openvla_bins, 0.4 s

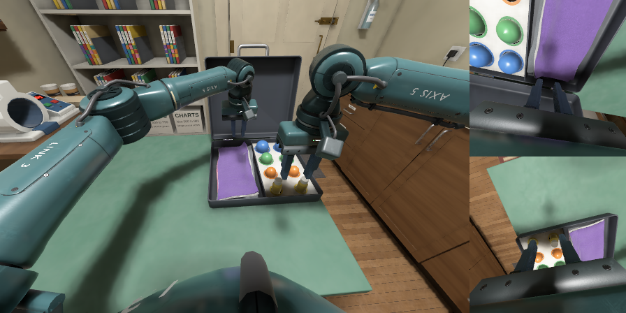R 140 37 361, -1 76 65, -100 3 -5, 44. L 13 -87 583, -1 64 76, -100 5 -5, 22. Base. Head 6 40. Camera 416, 0 -76 -65

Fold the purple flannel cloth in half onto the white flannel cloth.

128 128 128 128 128 128 103 124 141 147 131 128 128 51 128 128 128 128 128
